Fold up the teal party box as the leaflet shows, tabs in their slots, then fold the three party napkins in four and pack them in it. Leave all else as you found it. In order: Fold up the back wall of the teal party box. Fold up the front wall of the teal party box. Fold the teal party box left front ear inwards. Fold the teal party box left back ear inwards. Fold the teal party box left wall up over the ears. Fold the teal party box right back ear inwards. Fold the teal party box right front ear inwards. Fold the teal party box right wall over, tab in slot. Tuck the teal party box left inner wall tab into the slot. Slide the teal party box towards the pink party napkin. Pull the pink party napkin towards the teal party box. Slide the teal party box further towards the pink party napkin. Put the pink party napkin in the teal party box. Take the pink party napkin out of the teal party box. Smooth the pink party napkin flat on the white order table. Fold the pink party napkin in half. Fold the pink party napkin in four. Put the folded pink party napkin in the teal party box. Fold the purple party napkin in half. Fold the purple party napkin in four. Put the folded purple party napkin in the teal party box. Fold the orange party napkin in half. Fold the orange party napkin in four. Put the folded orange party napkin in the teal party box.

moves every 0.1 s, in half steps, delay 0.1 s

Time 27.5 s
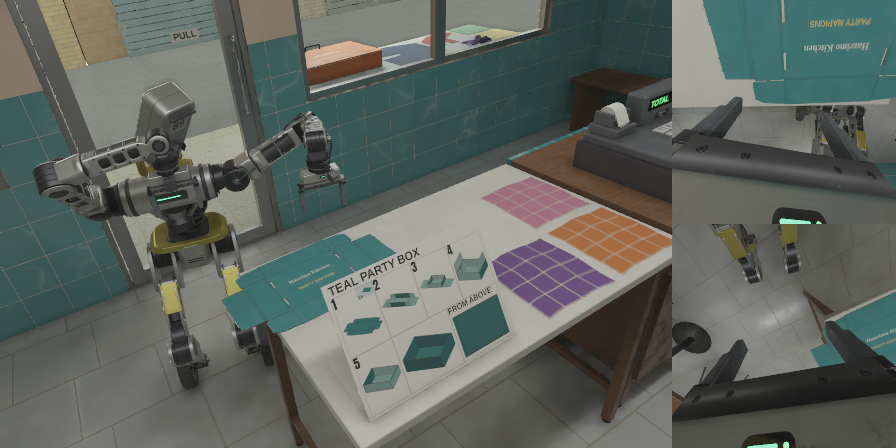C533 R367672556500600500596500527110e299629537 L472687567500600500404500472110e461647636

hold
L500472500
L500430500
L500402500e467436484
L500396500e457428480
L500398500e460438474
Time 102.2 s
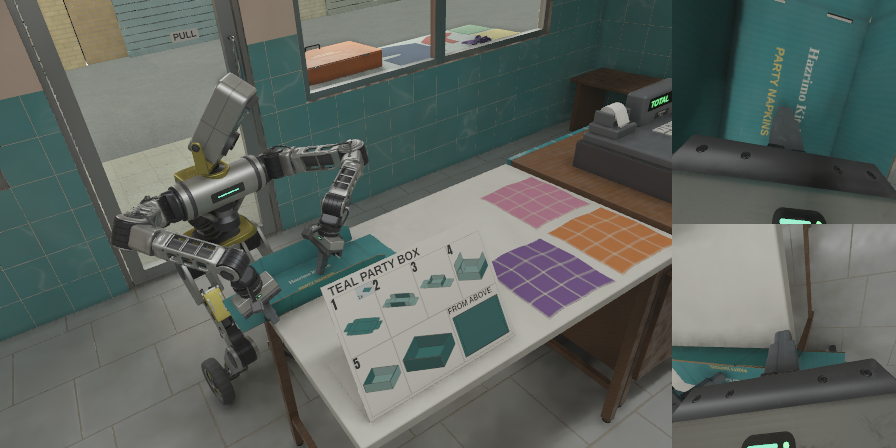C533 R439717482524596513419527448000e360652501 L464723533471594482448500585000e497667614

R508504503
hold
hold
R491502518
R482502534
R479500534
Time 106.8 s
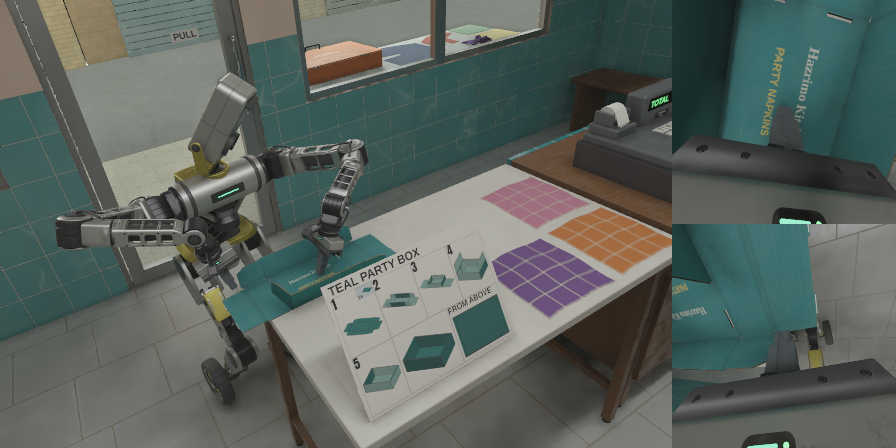C533 R401716522523596513418526450000e319650503 L464723533471594482448500585000e497667614

R514508554
R539506541
R548504532
R534502518
R514500505
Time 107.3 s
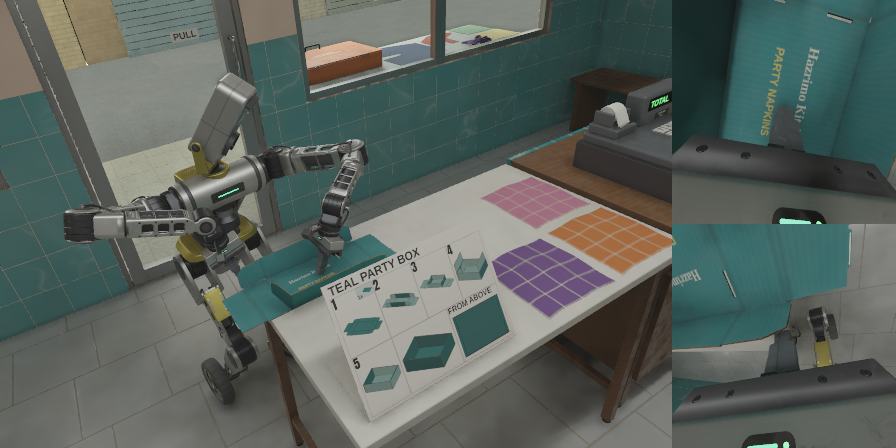C533 R408718535522597513417526450000e331645503 L464723533471594482448500585000e497667613

hold
hold
R511502483e506496502
R523502467e511500499
R524500463
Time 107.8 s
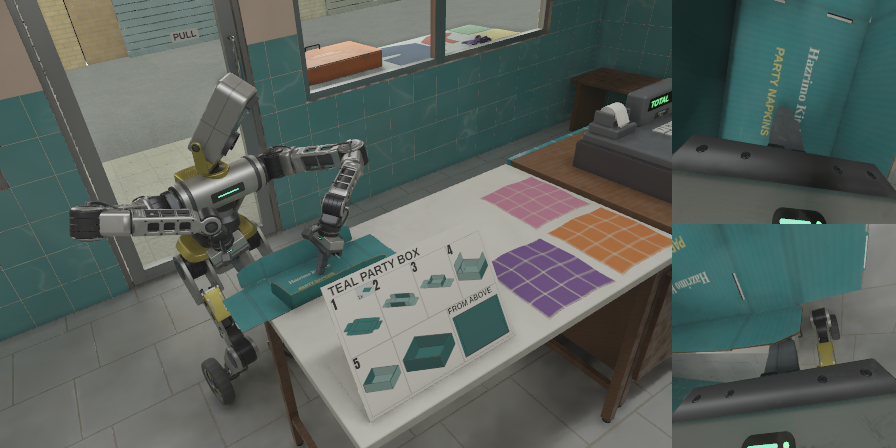C533 R411718532522597513417526450000e333645503 L464723533471594482448500585000e497667614

R518500466
R520500470
R525500471
R531500476
R537500481
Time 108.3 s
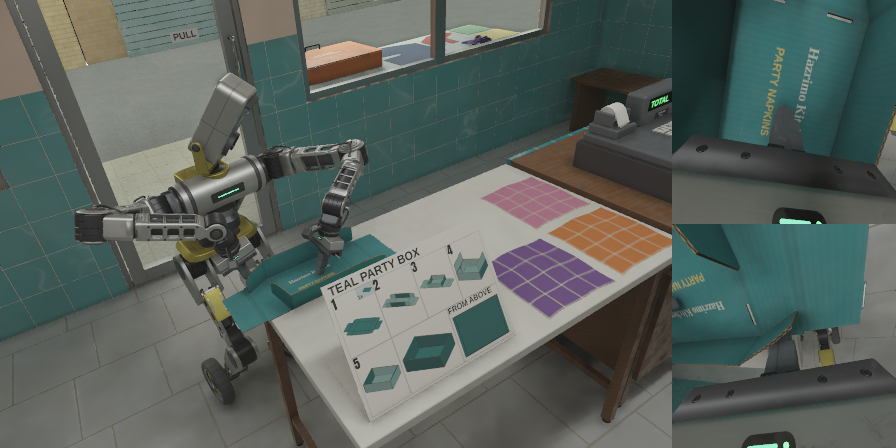C533 R417718524522597514417526450000e337646501 L464723533471594482448500585000e497667614

R543502487
R543502493
R543500503
R539500508
R531500512
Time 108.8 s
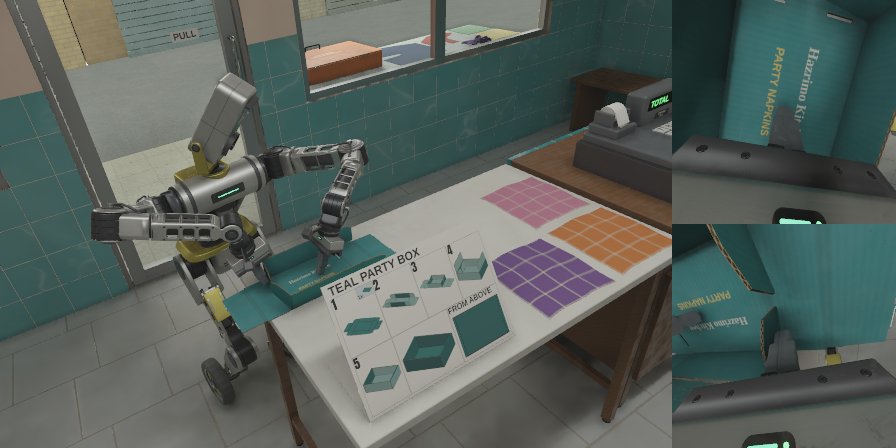C533 R428718523522597513417526450000e347646501 L464723533471594482448500585000e497667614

R526502512
R523502516
R523502520
R518500522
R514500521
